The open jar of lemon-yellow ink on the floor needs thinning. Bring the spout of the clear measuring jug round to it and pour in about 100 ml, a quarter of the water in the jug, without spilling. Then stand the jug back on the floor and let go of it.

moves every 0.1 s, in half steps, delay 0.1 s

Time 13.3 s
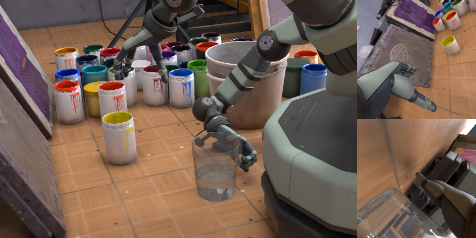C524 R529663532485538409598519492000t554580566i519559583m504560588r490556583e560595575 L478587497500600500590500456081t513510603i518411604m503411605r489410602e520504429

Ri500493492m500492491r500492491
Ri500494492m500493491r500493491
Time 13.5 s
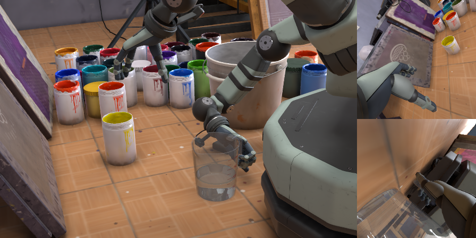C524 R529663532485538409598519492000t554580566i519553579m504555583r489551579e560595575 L478587497500600500590500456081t513510603i518411604m503411605r489410602e520504429

Ri500495492m500494491r500495491
Ri500495491m501494490r500495491
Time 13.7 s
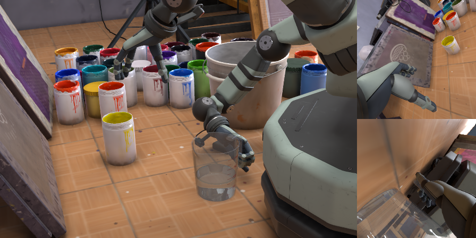C524 R529663532485538409598519492000t554580566i519549573m504550577r490546573e560595575 L478587497500600500590500456081t513510603i518411604m503411605r489410602e520504429

Ri500495491m500495490r500495490
Ri500495491m500495490r500495490
